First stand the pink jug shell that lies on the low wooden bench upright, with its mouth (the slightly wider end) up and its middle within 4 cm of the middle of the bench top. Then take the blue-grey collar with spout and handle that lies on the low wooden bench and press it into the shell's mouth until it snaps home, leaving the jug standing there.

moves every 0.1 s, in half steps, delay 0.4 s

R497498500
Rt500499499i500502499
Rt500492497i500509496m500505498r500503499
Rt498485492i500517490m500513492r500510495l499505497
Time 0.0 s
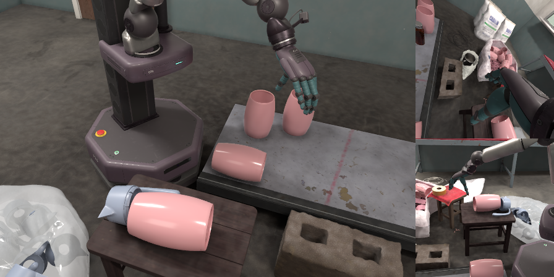C541 R560620429500600500562500422096t515488623i521606624m504606625r487607622l472604602e475533498

Rt499480487i500521485m500518487r500513492l499511492
Rt499484487i500514488m500517486r500519485l498517485
Rt501491491i500509490m500512491l499513488
Rt501496495m500506495r500509492
Rr500504497l499505495
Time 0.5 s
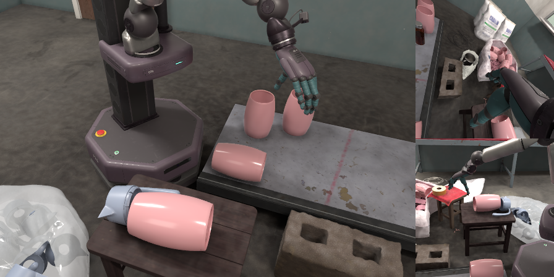C541 R559620429500600500562500422096t514477618i521616620m504615620r487613619l471607600e475533498

Rt501501501i500499501m500499501r500500501l500501498
R486506495t500502502i500499500m500500501r500496504l501499501
R464516486t500508506i500495503m500497501
R434528475497506500500t500503503i500497503m500496503
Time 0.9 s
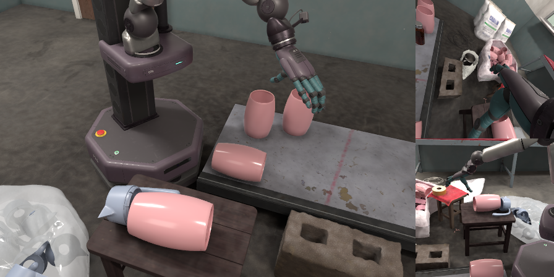C541 R559620429500600500562500422096t515464606i521629607m504630608r487630605l470623586e475533498

R406538464494514500500t500506504i500498502m500497501
R387544458490524502500t500517509i500492504m500494503
R379546455486532504500t500502501i500498501m500500501
R376544455485538502500t500507504i500495503m500498502
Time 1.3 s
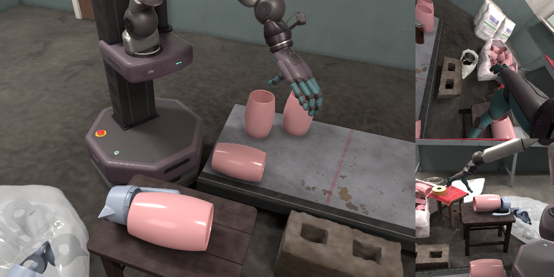C541 R555623427500600500562500422096t515469611i521626610m504627610r487626609l471620589e473532497

R374542454483540501500t500493496i500504498m500502499
R373542453483538501500t500503502i500499501m500498501
R373542453484536499500t500491495i500504498m500501500
R372538454484532497500
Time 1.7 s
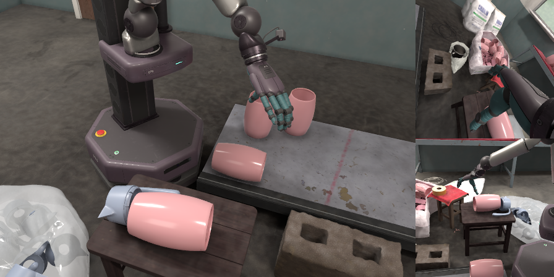C541 R536630419498600493548495413096t515477615i521621613m504625612r487626609l471620589e473531502

R372538454486530495500
R372538454487530494500i500501500
R373540453487528494500
R373542453487528491500
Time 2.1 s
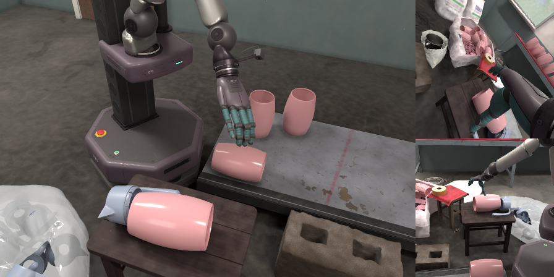C541 R515638411497599485529486405096t515471613i521624612m504625613r487626609l471621589e481533507

R373544453488526489500
R373546453491524486500e533554427
R373548453492522485500
R376554453495522482500
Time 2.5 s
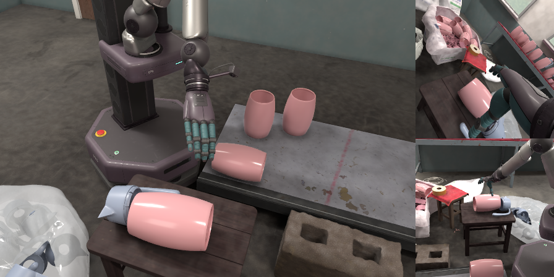C541 R494645403498598478512478403096t515468611i521625611m504625612r487626609l471621589e492540505

R379560452496520478500
R383570454499520475500
R389578453501518469500e434554370
R410586459507516466500e423554379
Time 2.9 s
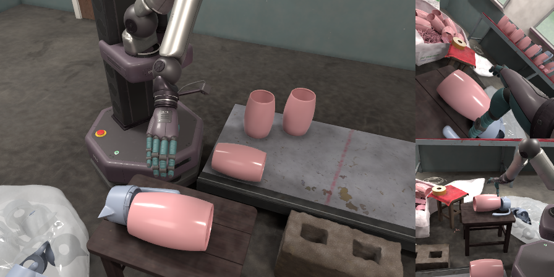C541 R473653394503596473497474404096t515468611i521625611m504625612r487626609l471621589e496549491

R433586467509512463500e417552392
R463578478511508467500
R482562487510504474500
R495540493508502483500
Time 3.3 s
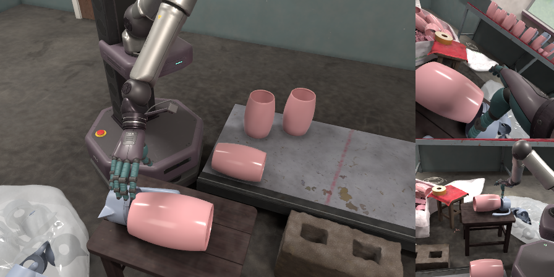C541 R455665386516595473482476405096t515468611i521625611m504625612r487626609l471621589e486557470

hold
R500506500
R501500501
hold
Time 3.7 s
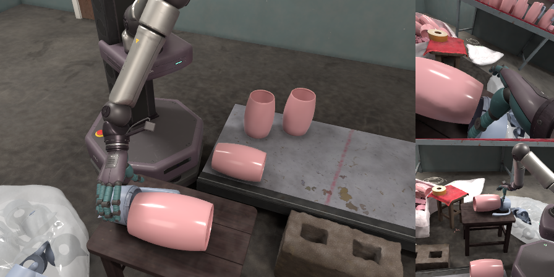C541 R451677383531593479476486404096t515468611i521625611m504625612r487626609l471621589e475564458

hold
hold
hold
hold
R499496501
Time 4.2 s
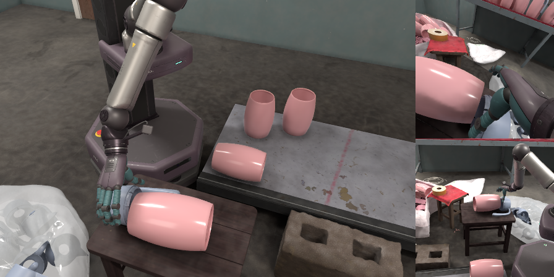C541 R451678383532592479475487404096t515468611i521625611m504625612r487626609l471621589e475564458

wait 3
R501502501i500499500r500499500l500500499
R514512502
R527524503
R537534501
R537538498
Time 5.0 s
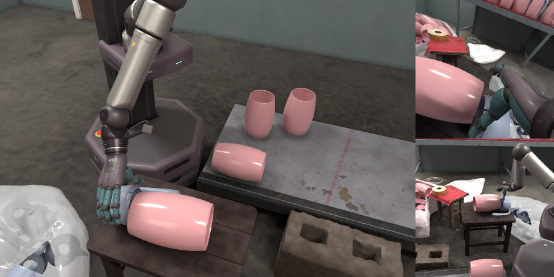C541 R451678383532592479475487404096t515468611i521625611m504625612r487626609l471621589e475564458

R530534497
R524526497
R515518498
Rt500504503i500496504m500495505r500495504l500494506
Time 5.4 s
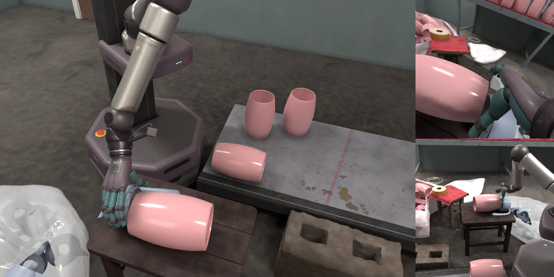C541 R456682383532593479475487404096t515468611i521624612m504625612r487625609l471618591e478568457

R506506500t500510507i500490508m500489509r500489508l500488510
Rt500512507i500489508m500488508r500489508l500488509
Rt500509505i500487508m500487508r500489507l500490507
R501500501t500502502i500495503m500499500r500494504l500499500
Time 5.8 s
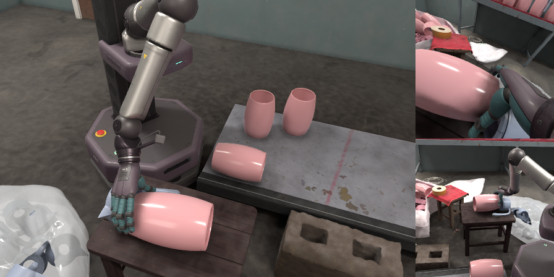C541 R459686382532593479475487404096t515468611i521624612m504625613r487625609l471618591e481571456

R501502501t500505502i500492502m500497499l500505497
Rt501521506i499486503m500495499
Rt501532507i499482504m500490501
Rt501529507i499482505m500490502
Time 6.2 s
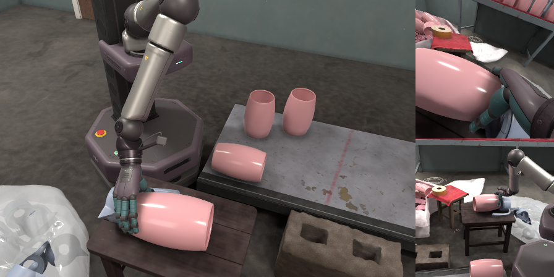C541 R460687382532592479475487404096t515477617i521615620m504613623r487612619l472602603e481572456

Rt499534506i500475508m500484505r500493502l500495503
Rm500483505
R506496497502500504500t499536505i500475507
R517488493503500511500
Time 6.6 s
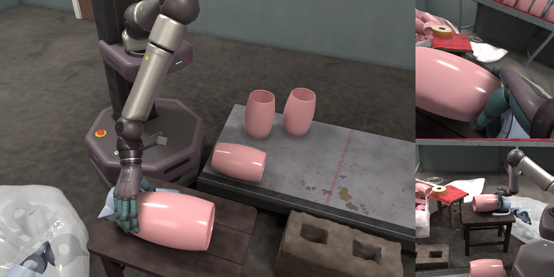C541 R460687382532592479475487404096t516481619i521613619m504613621r487611620l472608600e481572456

R532474488505500521500
R544456484507500531500
R551440482509500541500t498536505m501484502r501495501
R553428483509498546500
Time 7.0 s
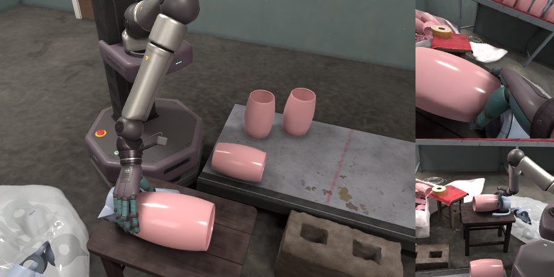C541 R461686382530593480475487404096t516481619i521612621m504611623r487608620l472603603e482571457

R550426486511500548500
R545428489512500549500t497535505r502494502
R539434492512500549500
R535438497511498550500e517482535
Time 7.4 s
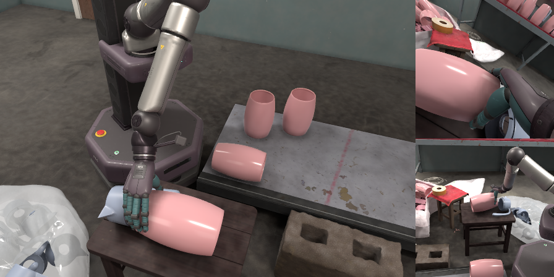C541 R468678379510598484478487403096t516481620i522612621m504612623r487609620l472603603e490565467

R528446501510498549500t496534505i498475507r501492502e518492527
R524450503510500549500e521500522
R522458506511500548500
R520466507512500549500
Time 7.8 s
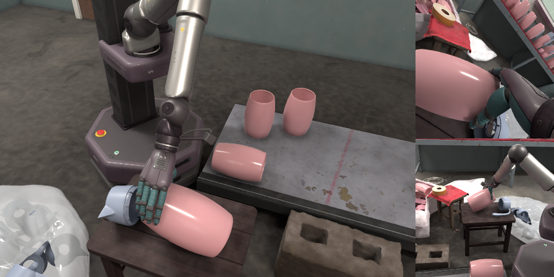C541 R474667378482598491483487402096t516482620i522613621m504612623r488609620l472603603e494560475

R519472509512500549500t497533505m501483503
R516476509511500550500
R515482511510500549500
R513486512510498549500
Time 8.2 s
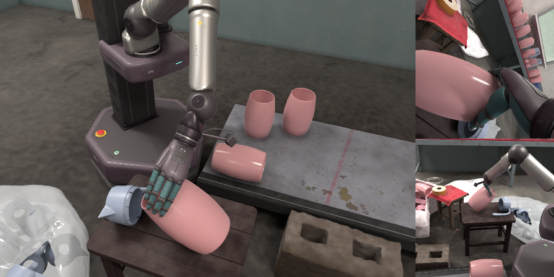C541 R477660379455589496486489402096t515481620i522613621m504612623r487609620l472603603e497560478

R516492512511498548500
R516498512512498549500
R516504509511500548500t497532505m500482503r502491502
R516508509511500545500
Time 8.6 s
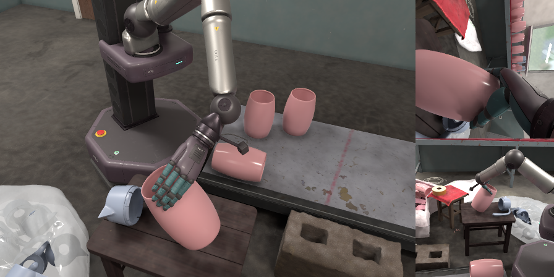C541 R479656380431572501489491401096t515481620i522613621m504612623r487609620l472603603e503567479

R515510508509500538500
R510510509507500528500
R506508508504500520500
Rt496531504i498476506
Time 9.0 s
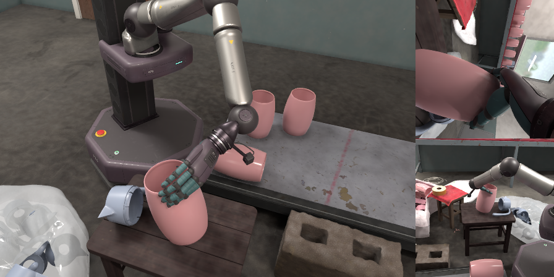C541 R481655382414550504492495400096t515481620i522613621m504612623r487609620l472603603e509577479

R500500503
hold
hold
hold
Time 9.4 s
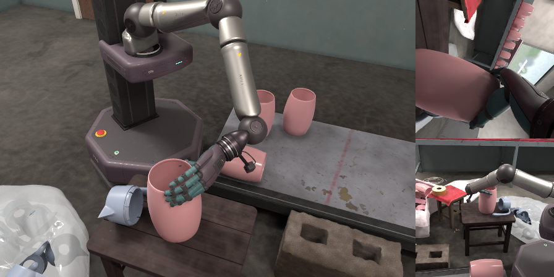C541 R483656384408538506493497400096t515481620i522613621m504612623r487609620l472603603e512584479

Rr502490503
R497500500
hold
Rt495529504r502488503
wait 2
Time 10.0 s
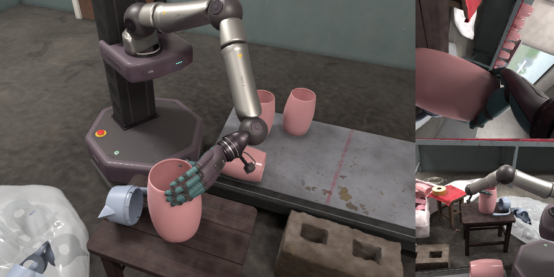C541 R483656384407537505493497400096t515482620i521613620m504612623r487609621l472603603e512584479

R503504500502500504500
R507510501500500508500
R507516501500500508500
R506518500
R501516501500500503500t495529504r503487503
R500512500
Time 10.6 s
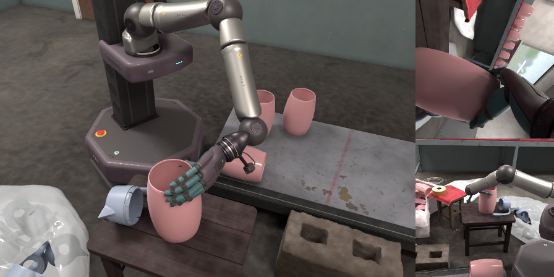C541 R483657384407536506493497400096t515482620i521613621m504612623r487609621l472603603e512585478

hold
hold
hold
Rt498514503i499488504m501491502r501493502
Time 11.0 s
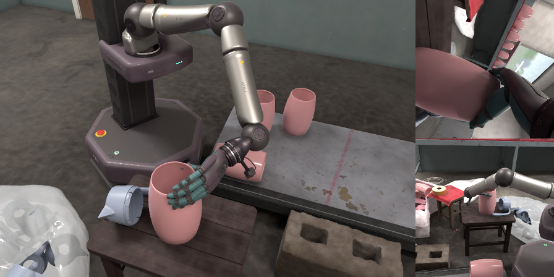C541 R484660384406533506493497400096t515482620i521613621m504612623r487609621l472603603e513589478

R499498501t501500500i500500501m500500501r500499500
Rt500498499i500502499m500502499r500502499l500502499
Rt500496497i500502498m500503497r501504498l500505497
Rt499494495i500506494m500509492r501510493l501508494
Rt500492492i500504494r501507494l500511491
Rt498494495i500505494m500505496r500508494
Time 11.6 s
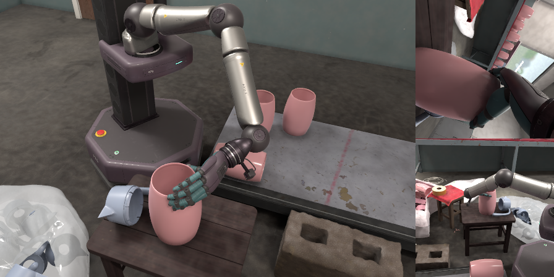C541 R484660384406533506493497400096t516480620i521617619m504614623r487610621l472603603e513589478

Rt500498498i500501498m500501499l499507494
R503492500498500496500t501501501i500500501l499506495
R511480499497500492500t501501501l499504497
R513470501495498482500t501502501i500499501l499503497
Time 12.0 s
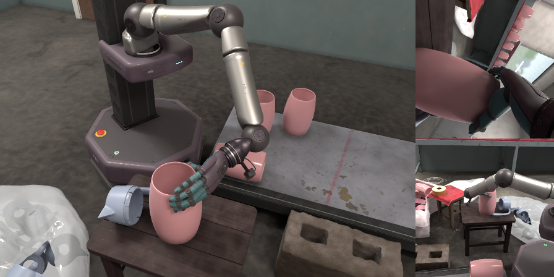C541 R484660384406533506493497400096t515472614i521621614m504622616r488618614l473611597e513589478

R506470503491498471500
R496476504489496461500l500501499
R486482506486496455500
R482486505488496454500t501500501i500499501m500499501r500499501l500499501
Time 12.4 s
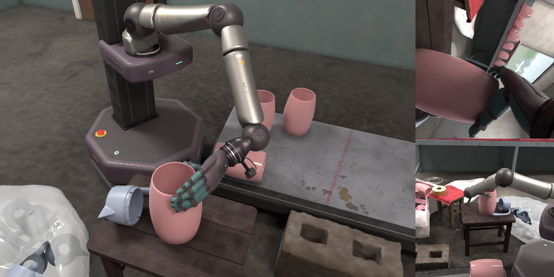C541 R485659384407535505493496400096t515472614i521622614m504622616r488622612l472617592e513586479

R476488505489496452500
R472490504490496451500
R468492506492496452500
R464494508492496452500
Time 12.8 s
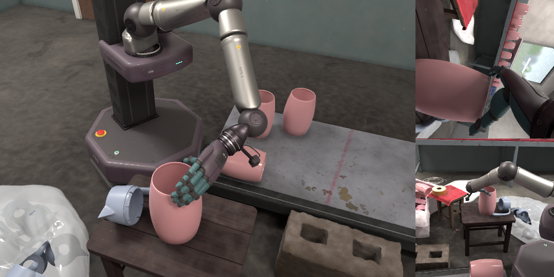C541 R485656384416555500494491401096t514473614i521621614m504622616r488622612l471618591e510574482

R461496508493496454500t500500499
R457498509495496452500
R454500509495496452500
R449502508495496452500
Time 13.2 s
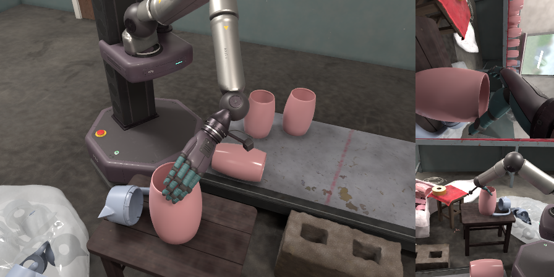C541 R481655385435576495493488401096t515473615i521620615m504621617r488621613l471617592e504562485

R447504508496496451500
R442506507498496452500
R440510510499496450500
R437512510500496452500
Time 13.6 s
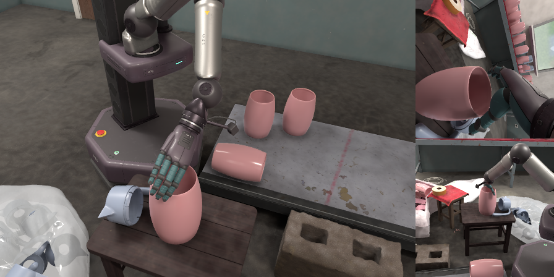C541 R475655386458590491492487401096t516474614i521620615m504621617r488621613l471617592e497553485

R435514509500496452500
R433516509500498452500e354468450
R433518509503498452500e345480451
R431520511503498452500e339490457
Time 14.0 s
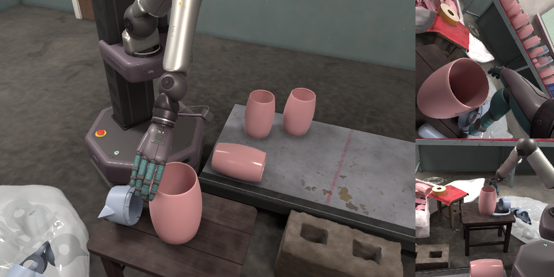C541 R466657387485598490491488401096t516474614i521620615m504621617r488621613l471617592e483546480

R430522509506500452500e344504461
R427524509506500452500
R427526509506502452500
R428532511509504451500
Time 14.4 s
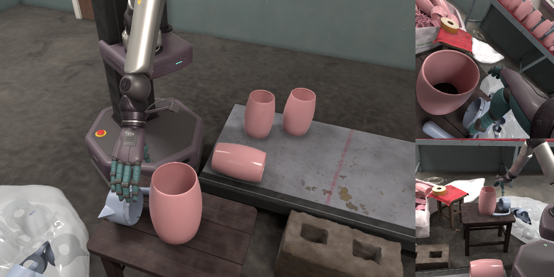C541 R457660388512599491490492401096t516474614i521620615m504621617r488621613l471617592e459542472

R430534512509504451500
R433536512510506453500
R435538512510508453500
R440540510512510454500
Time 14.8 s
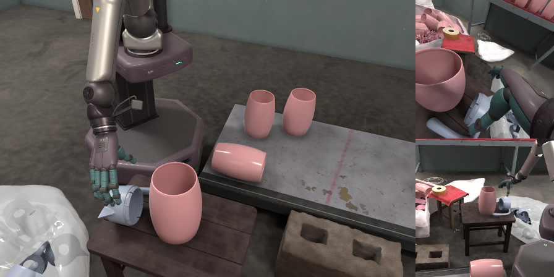C541 R446665390539592495489499401096t516474614i521620615m504621617r488621613l471617592e437546465

R442542510513512455500
R448542510512514457500
R457544509512516457500
R465548509512516460500
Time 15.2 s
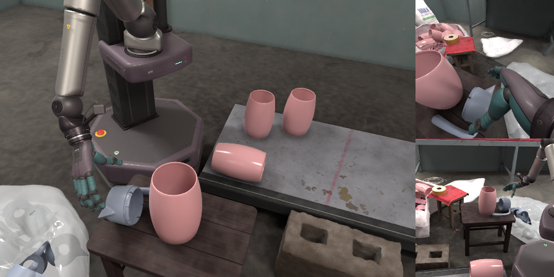C541 R436670391563578498486509401096t516474614i521620615m504621617r488621613l471617592e423555459

R474552508512518463500
R483554507510516471500
R497552506506510481500
R504542504504506490500
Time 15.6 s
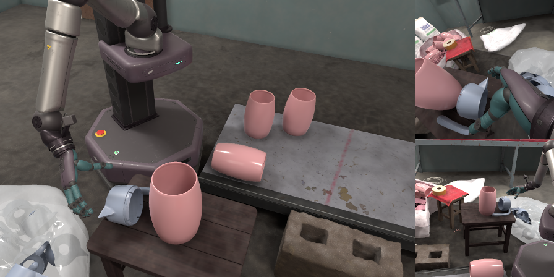C541 R428677392580560498482520404096t516474614i521620615m504621617r488621613l471617592e412567455

R506526503
hold
hold
hold
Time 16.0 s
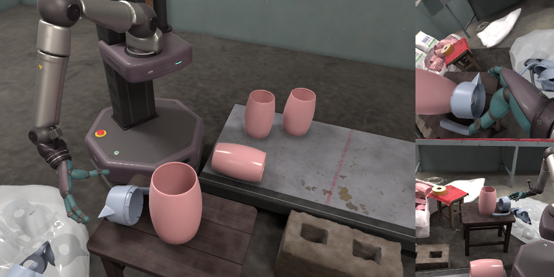C541 R426686393588546494479529407096t516474614i521620615m504621617r488621613l471617592e406577452

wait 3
R501496501
hold
hold
R501498501
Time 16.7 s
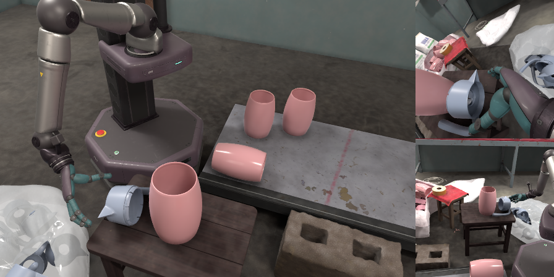C541 R426688393589545494478530407096t516474614i521620615m504621617r488621613l471617592e406579452

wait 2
R519506503496500499500
R536514505493500499500
R551520506493500499500
R554518503
R548514500
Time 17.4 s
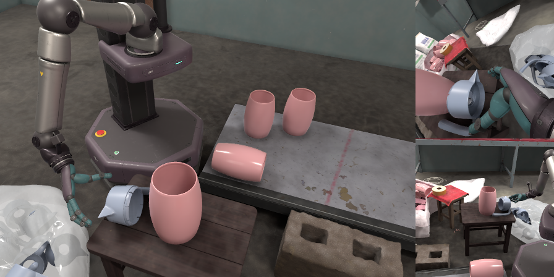C541 R427688393589546494478530407096t516474614i521620615m504621617r488621613l471617592e406578452

R538510499
R524506500
R514502499t500502502i500493504m500493504r500493504l501495504
R507500501t500512507i500487508m500487508r500487508l501490508
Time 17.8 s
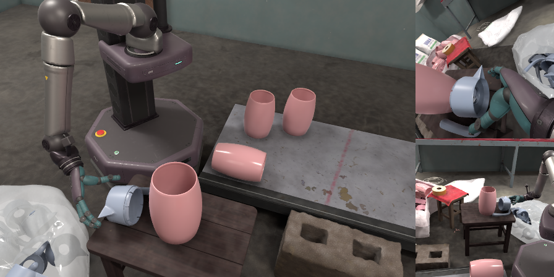C541 R434691394589545492478527406096t516474614i521620615m504621617r488621613l471617592e407581450

Ri500488507m500487507r500488507l500490508
R504500501t500509505i500488506m500488504r500488504l500489508
Rt500503502i500499500m500488502r500488502l500491506e492502503
Rt500491495m500490501r500493501l501491505
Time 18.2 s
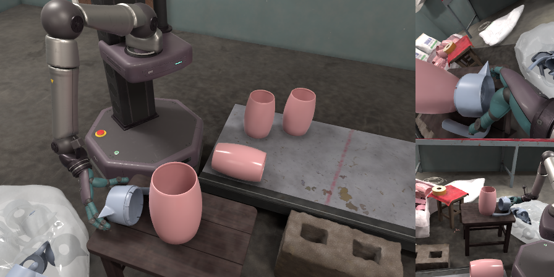C541 R439692393589545492478527406096t515475616i521616618m504617619r488617615l472614595e409581450

R501498501t500491494m500499500r500494500l500497502
Rt500520505i500492503m500498500r500499500
Rt501540509i500482505m500493500
Rt501551506i499476505m500487500
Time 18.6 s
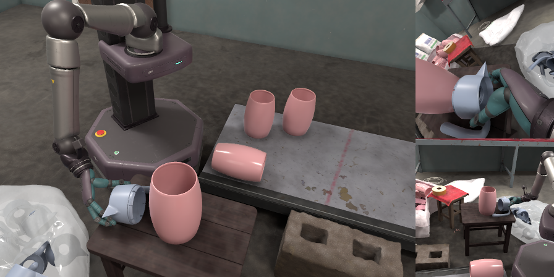C541 R439693393589545492478527406096t515483621i521607623m504602625r488600622l472601604e408581450

Rt500542503i499475504m500480500r500501500
Rt500544502i499471505m500476499r500497500l500499501
Rt498544502
R499490501497500503500i499471505
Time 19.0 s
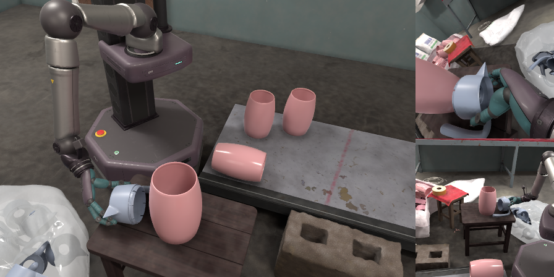C541 R439692393589545492478527406096t516490623i521606624m504603625r488599622l472598606e408581450

R492470503496496507500
R482438502494492516500t497544502
R475406501489488525500
R474382498485484532500
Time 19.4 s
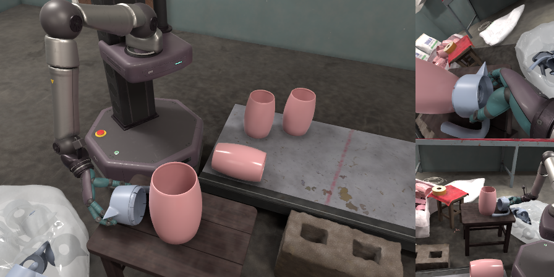C541 R439692393589544492478527406096t518490623i521605624m504602625r488596622l472596606e408581450

R479370500483480536500
R487370496484478539500
R496374496482478541500
R507384495482478541500
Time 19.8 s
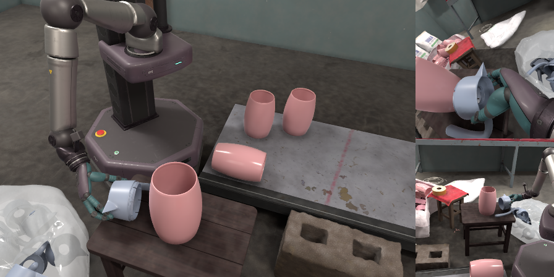C541 R436682394585552494480520404096t514489623i522604625m503602625r488596621l472596606e411568454

R517394493481478539500
R526406492481478539500t501543503i498471505m502477500r500499500
R533416490482478541500
R542424489482478541500
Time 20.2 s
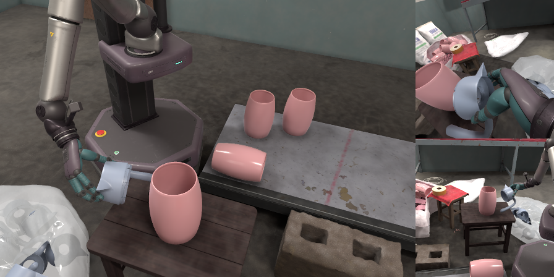C541 R434662393571570497489507401096t514489623i522604625m503602625r488596621l472596606e421550465

R548430489482478541500t501544504i498473504m501481499
R555440490482478541500
R560448490482478541500
R565456491482478541500t503545505e535472542
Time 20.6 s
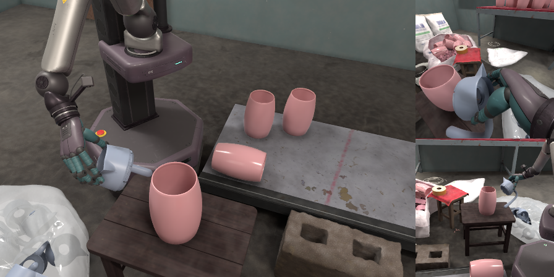C541 R437647391553584497502495400096t514487622i522603625m504599626r488595621l472596606e431539474

R567462491481478539500
R570468491481478539500
R570474491482478541500t504544505
R572482492482478541500
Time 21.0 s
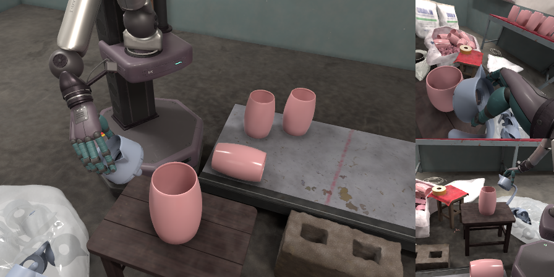C541 R446638389533594493517487402096t512486622i522603625m503599626r488595621l472596606e439533482

R572486492481478542500
R572492495479478541500
R571496496482478541500
R564500498484480539500e488504495
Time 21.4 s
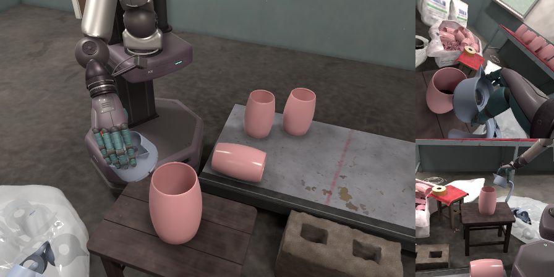C541 R457633387512598485533482407096t514485622i522603625m503598626r488595621l472596606e444530487

R555504499485482535500e455508481
R548504498485482532500e442512475
R544506499486482530500t503543505i497473504e462514474
R544508502486482530500e489512477
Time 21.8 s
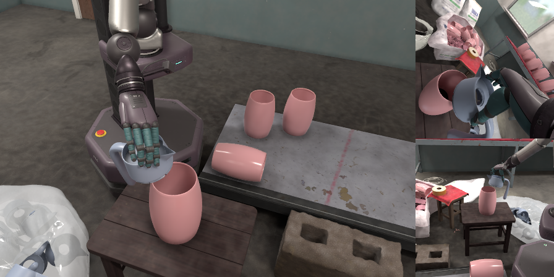C541 R468632386491596474549482415096t514485622i521603625m503598626r488595621l472596606e448530488

R540510501486486528500
R534514501490488520500
R521512500494494513500
hold
